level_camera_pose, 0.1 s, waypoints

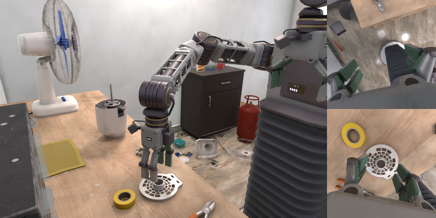R -19 415 584, 0 100 0, 49 0 87, 75. L 333 168 549, 0 100 0, -51 0 86, 112. Camera 490, 0 36 93, 100 0 0
R495604396500600500549500587075 L583542387500600500449500586112

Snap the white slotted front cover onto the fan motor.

R496607395500600500549500587075
